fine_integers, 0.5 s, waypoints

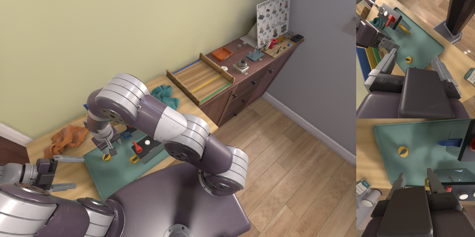R 368 168 1067, 3 12 -99, 42 -90 -10, 59. L 277 297 1132, -2 -66 -75, -69 55 -46, 94. Base. Camera 6 -22 1754, 49 -19 -85, -36 -93 0
36779,16847,106675,-29608,-6415,-783,5900,27710,29698,113169,9993,-25073,9326,9400,0,0,0

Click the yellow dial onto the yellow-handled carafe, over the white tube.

36725,16977,106584,-29616,-6416,-784,5900,26619,31301,113101,14631,-22273,8809,9400,13,14,-1
